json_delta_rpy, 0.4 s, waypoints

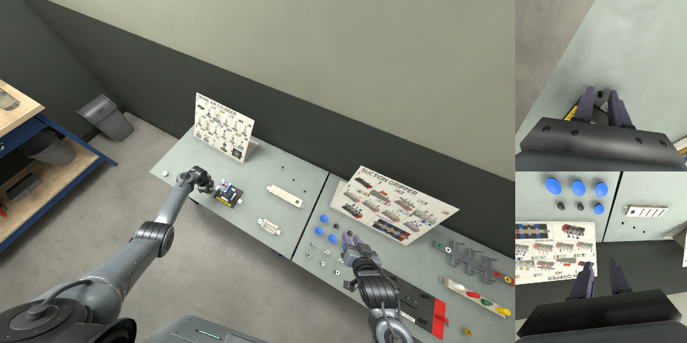R 363 -300 314, 71 0 -71, 0 100 -1, 30. L 483 383 35, 0 0 -100, 97 23 0, 28. Base. Head 15 64. Camera 220 16 992, 42 11 -90, 26 -97 0

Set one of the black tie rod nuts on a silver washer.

{"right": {"position": {"x": -0.2, "y": 0.0, "z": 0.0}}, "left": {"position": {"x": -0.7, "y": 0.8, "z": -15.0}, "rotation": {"roll": 0.1, "pitch": -0.2, "yaw": 0.0}}, "head": {"pan": 0.1, "tilt": 0.0}}
